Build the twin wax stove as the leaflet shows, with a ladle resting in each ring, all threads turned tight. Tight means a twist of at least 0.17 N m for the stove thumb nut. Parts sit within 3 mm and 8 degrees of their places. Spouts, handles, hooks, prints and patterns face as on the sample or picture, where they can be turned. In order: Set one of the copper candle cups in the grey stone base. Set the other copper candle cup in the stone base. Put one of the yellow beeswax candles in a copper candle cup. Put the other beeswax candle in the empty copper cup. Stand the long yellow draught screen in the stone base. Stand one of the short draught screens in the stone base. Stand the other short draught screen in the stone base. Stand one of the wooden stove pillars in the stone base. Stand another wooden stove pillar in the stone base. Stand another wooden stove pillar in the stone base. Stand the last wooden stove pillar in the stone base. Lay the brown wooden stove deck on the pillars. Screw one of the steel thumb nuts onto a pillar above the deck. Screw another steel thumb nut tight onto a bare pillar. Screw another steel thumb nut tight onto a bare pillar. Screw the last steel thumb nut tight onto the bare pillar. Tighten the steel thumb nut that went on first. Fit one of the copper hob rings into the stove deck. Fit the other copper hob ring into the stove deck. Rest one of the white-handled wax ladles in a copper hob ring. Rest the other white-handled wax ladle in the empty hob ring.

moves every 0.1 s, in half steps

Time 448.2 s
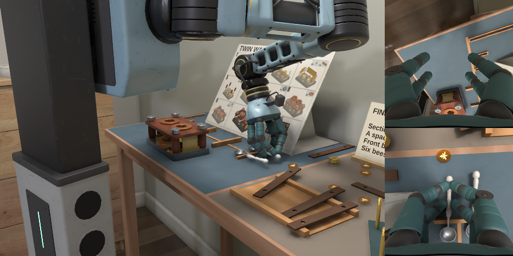C515 R548580489519592465412500452000t518495630i519508631m481510632r481490632e571501445 L467553588500600500598500520059t518538631i519462631m481462631r481538631e391495577

R499474498
R498444501500498500500
R495412505500492500500
R490392517500478500500
R482388536500458500500
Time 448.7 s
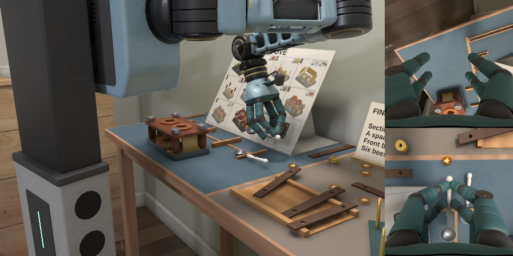C515 R547565491522592467416500446000t518495630i519508631m481510632r481490632e572496444 L467553588500600500598500520059t518538631i519462631m481462631r481538631e391495577

R474406552500438500500
R469436564498426501500
R466466569498418499500e479472563
R467488571499416498500e478480559
R466496569502416499500
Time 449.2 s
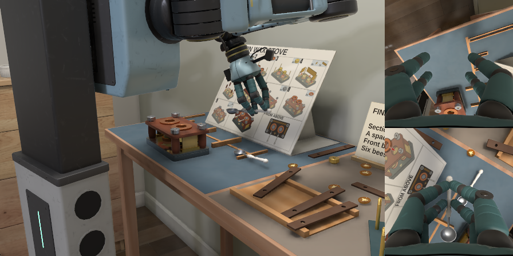C515 R541554505536591482456500410000t518495630i519508631m481510632r481490632e568489455 L467553588500600500598500520059t518538631i519462631m481462631r481538631e391495577

R465500565502416501500
R466500561501416502500
R465500555502414499500
R461500547502414499500
R459500540502414501500
